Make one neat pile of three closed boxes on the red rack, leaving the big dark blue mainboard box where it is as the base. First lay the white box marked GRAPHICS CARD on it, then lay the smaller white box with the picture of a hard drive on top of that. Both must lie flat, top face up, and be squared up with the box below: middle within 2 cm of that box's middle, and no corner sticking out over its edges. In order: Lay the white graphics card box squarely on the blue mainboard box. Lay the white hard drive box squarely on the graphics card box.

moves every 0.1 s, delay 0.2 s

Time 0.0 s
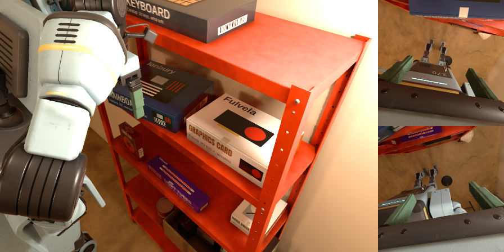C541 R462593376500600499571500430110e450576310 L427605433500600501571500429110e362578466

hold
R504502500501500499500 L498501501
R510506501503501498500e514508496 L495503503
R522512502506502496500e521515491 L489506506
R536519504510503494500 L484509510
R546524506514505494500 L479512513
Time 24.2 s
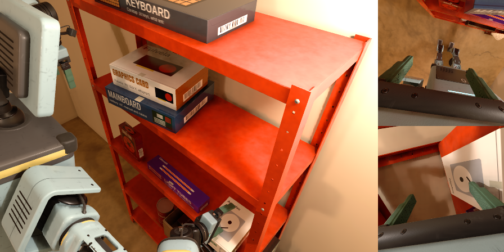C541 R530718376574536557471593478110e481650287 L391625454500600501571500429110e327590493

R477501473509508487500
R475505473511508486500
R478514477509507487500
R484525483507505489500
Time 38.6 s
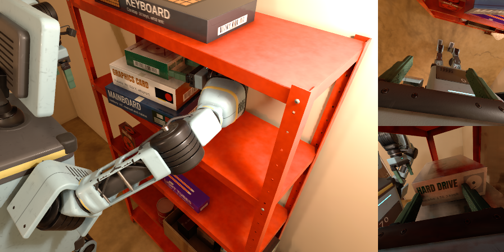C541 R488612455418507556556500583082e492608358 L391625454500600500571500429110e327590493

hold
hold
R505500494500500500528
R513500486
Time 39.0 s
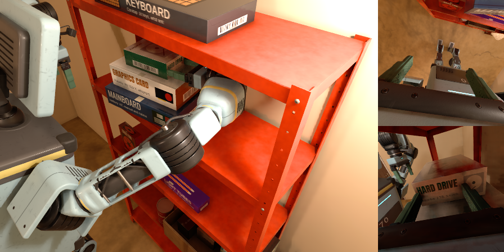C541 R488612455418507556556500583082e492608358 L391625454500600500571500429110e327590493

R526500474
R535500464
R538500460500501500500
R536500461e508512488
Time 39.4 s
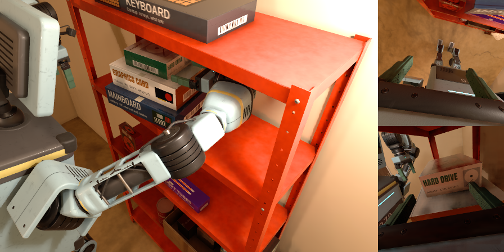C541 R500612443418507557557500582110e494610354 L391625454500600500571500429110e327590493

R528500470
R518501481
R508501492
hold
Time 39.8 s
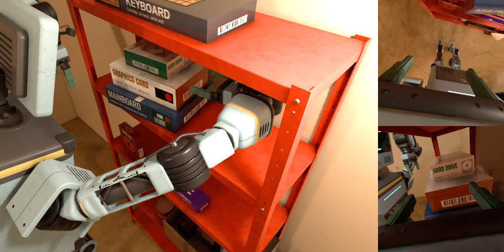C541 R510612431418507557557500582110e496614350 L391625454500600500571500429110e327590493

hold
R500500500
hold
hold
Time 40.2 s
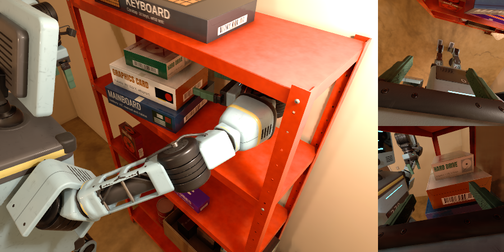C541 R511612431418507557557500582110e496614350 L391625454500600500571500429110e327590493

hold
hold
hold
hold
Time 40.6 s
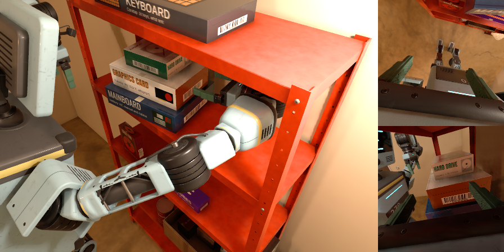C541 R511612431418507557557500582110e496614350 L391625454500600500571500429110e327590493

hold
hold
hold
hold
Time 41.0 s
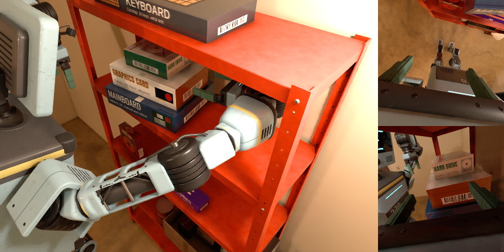C541 R511612431418507557557500582110e496614350 L391625454500600500571500429110e327590493

hold
hold
hold
hold
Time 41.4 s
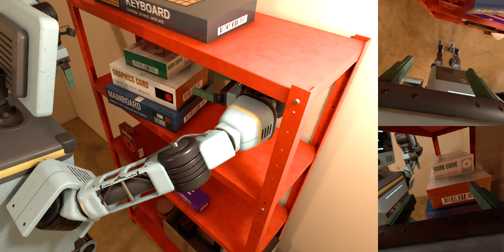C541 R511612431418507557557500582110e496614350 L391625454500600500571500429110e327590493

done
